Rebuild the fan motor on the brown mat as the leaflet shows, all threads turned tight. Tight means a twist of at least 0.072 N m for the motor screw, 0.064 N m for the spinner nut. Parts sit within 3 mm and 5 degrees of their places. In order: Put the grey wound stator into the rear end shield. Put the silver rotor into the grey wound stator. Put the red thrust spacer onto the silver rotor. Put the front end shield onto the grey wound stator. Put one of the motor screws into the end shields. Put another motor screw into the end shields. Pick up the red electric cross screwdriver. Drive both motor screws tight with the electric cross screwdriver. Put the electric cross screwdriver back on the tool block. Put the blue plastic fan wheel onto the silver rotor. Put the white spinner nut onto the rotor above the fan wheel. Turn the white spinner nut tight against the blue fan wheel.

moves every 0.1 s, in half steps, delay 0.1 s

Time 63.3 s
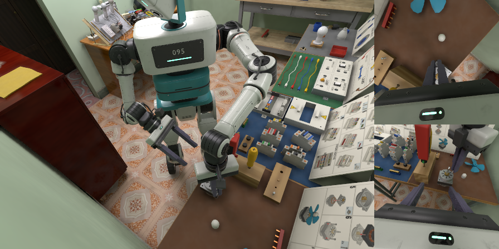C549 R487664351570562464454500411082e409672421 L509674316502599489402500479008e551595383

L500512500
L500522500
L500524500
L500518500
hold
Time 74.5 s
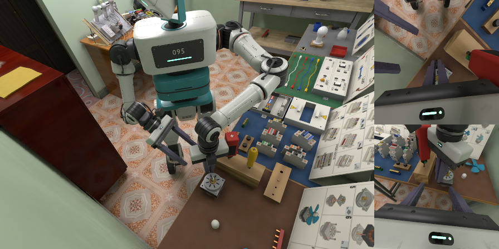C549 R487664351570562464454500411082e409672421 L504679339501600499598500522008e561599386

L500502500500500500510
L500502500500500500509
hold
hold
L500494500
L500484500
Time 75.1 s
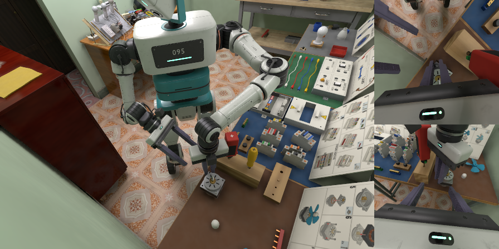C549 R487664351570562464454500411082e409672422 L504679339501600499598500522017e561599386

L500472500
L500466500
L500462502500496502500
L502456504500488506500
R505506488500502500505 L502454506503480510504
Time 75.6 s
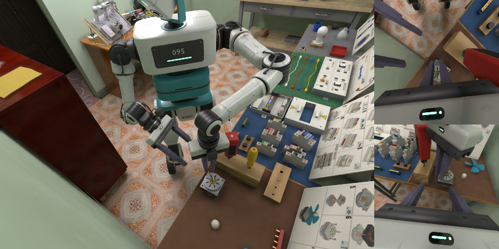C549 R487664350570562464454500411082e409672421 L504668340498600499596503528017e564595387

R516516467500504500500 L504456506503474514500e529476512
R527524446500508500513 L504460508503470516507e533482514
R535532434500510500500 L506460508503468516500
R535530440500508500506 L505460510505468516503
R528526460498506500500 L504460508505468516500
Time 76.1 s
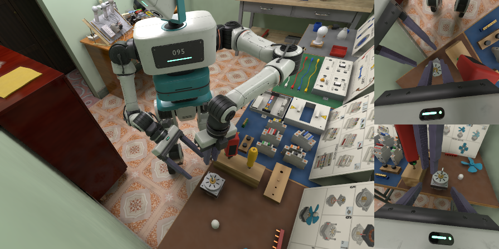C549 R495671336568562460449500414098e415671416 L505657342483599499582514555027e573591391

R517518479 L504460508503468518503
R510510491500502500500 L504460508503468518500
R506504496500502500500 L504460508503468516503
L504460506503468516500
L506460506505468516503
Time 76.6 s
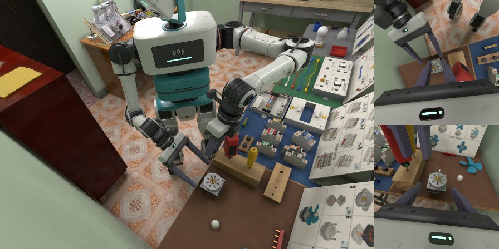C549 R497673334567562458447500415098e417671416 L506647344470595495561524575033e583589397

L506460506505468516500
L506462506503470516503
L506464506503470516500
L508466506503468518503
L508470508503468518500
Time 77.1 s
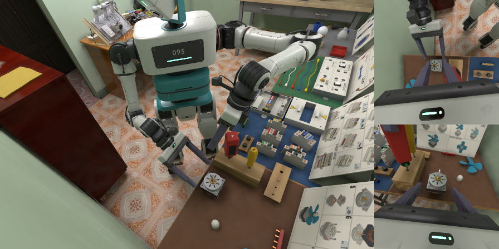C549 R497673334567562458447500415098e417671416 L508636345458590486532528590042e591588405

L511472509503468516503
L513472509503468516500
L517474513503468516500e532492540
L523478517503470516500
L525484521503470516506
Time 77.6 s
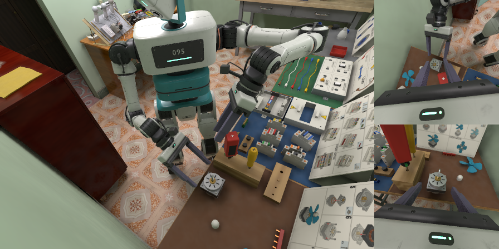C549 R497673334567562458447500415098e417671416 L513629349451583474498529596045e600587416

L529490520505468518500
L529496520503468518500
L529502522503468516500
L529506520505468516505
L529510518505468516500
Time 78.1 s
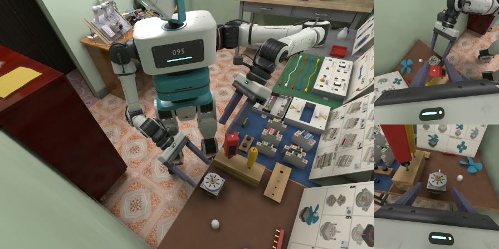C549 R497673334567562458447500415098e417671416 L521629355448575460462522590056e609591431

L529514518503470516503
L527518519503470516500
L527520517503468516503
L525522515503468516500
L521522513503468516503
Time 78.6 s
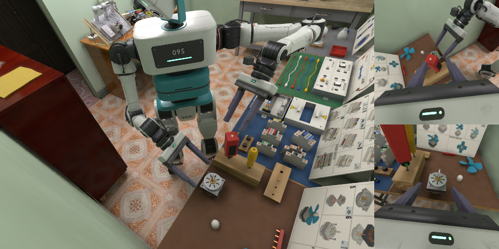C549 R497673334567562458447500415098e417671416 L528633359451569447436513576062e614595447

L519520511503468516500
L512522501503468516503
L503526490505470516500
L497522486503478512500
L498510492500488506500
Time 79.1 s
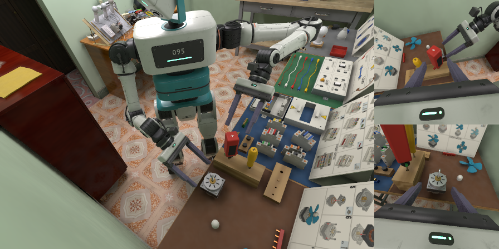C549 R497673334567562458447500415098e417671416 L530639359458564436417501556068e615598452

L500504498
hold
hold
hold
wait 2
R513514489500502500500 L496504494500498500504
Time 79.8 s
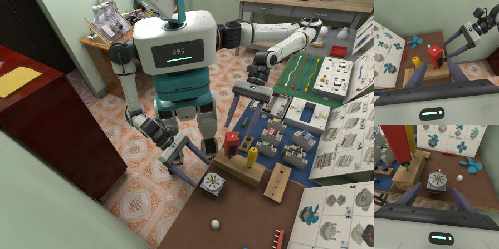C549 R497673334567562458447500415098e417671416 L530640359458564436416500554068e615598452

R527528481 L491508488500496500500
R531530478 L487514483500492500500
R527524483 L485516479500488500500
R525522485e522498499 L483516477502482500500e487498443
R523522485 L485516477502474500500e484498433
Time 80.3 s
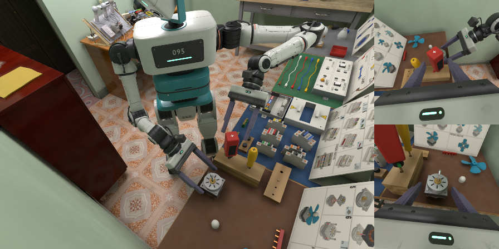C549 R504680329566562458447500415098e422670414 L527644354465565432411500546072e613598441

R515514489 L489514479500468498500
R508508496 L491512480498466500500
L493508482498464500500
L497508486500464500500
L501506490500464500500
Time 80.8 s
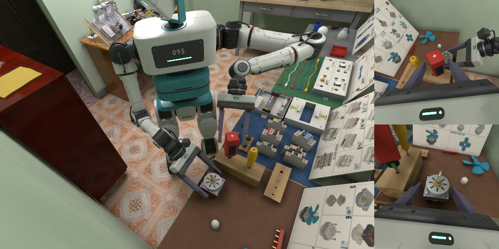C549 R507682328566562458446500416098e424670414 L524647349488565425401500516072e605601421

L504504492500466500500
L504500496500472500500e459498448
L502500500500478500500
L502500500500486500500
hold
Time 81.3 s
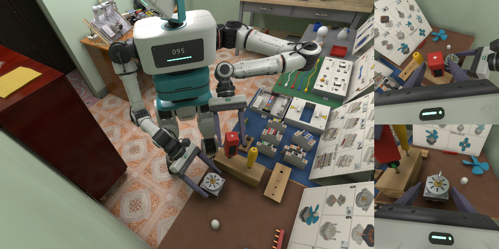C549 R507682328566562458446500416098e424670414 L525647347506564424400500492072e596602409

L500500500500498498500
hold
L500500500500500500500
hold
R500500500500500500460 L500500500500500500460
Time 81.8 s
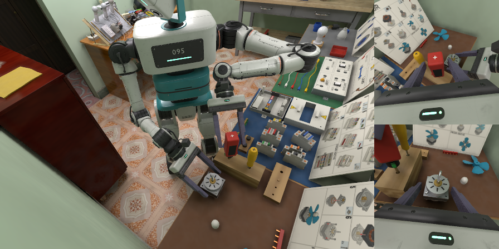C549 R507682328566562458446500416098e424670414 L525647348507564424400500491072e595602408

R500500498500500500460 L500500500500500500460
R500500498500500500460 L500500500500500500460
R500500500
R500500502500500500460 L500500500500500500460
R500500500500500500490 L500502500500500500460
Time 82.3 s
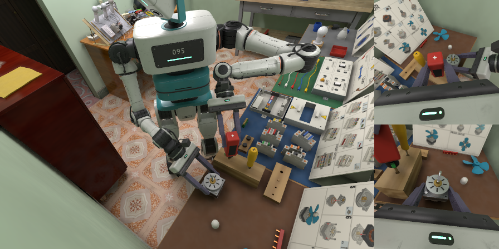C549 R507682328566562458446500416074e424670414 L525647348507564424400500491042e595602408

R500500500500500500490 L500498500500500500490
R500500500500500500490 L500486500500500500490
L500468500500500500490
L500450500
L500440502
L500434502
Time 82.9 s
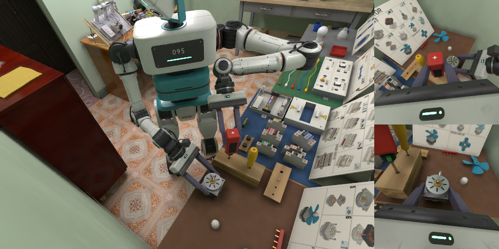C549 R507682328566562458446500416074e424670414 L525638348507565424400500491042e595597408

L498434500500502500500e498460502
L490448495500508500500e500470504
L479464487498516500500e502486506
L469482482498524500500e511500509
L463492478498530500500e511504511
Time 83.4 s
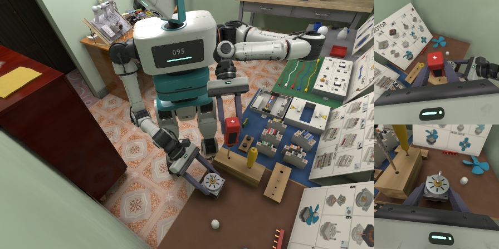C549 R507682328566562458446500416074e424670414 L522626346500565424400500500042e596591409

L461498476498532500500e513510511
L459502478500534500500e509508510
L459502480500534500500
L461498480498534500500
L465498484498534500500
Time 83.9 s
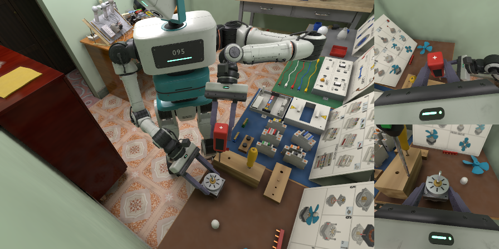C549 R507682328566562458446500416074e424670414 L511627340477565427405500530042e598594411

L469502488500534502500
L469510488500532502500
L471516488498530500500
L480512493498520500500
hold
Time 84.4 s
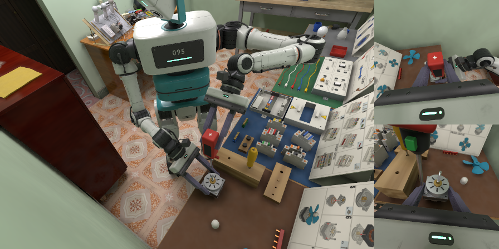C549 R507682328566562458446500416074e424670414 L503629336456564437418500557042e599597412

L498498500
L500500500500500500500
hold
hold
hold
L500514502498500502500
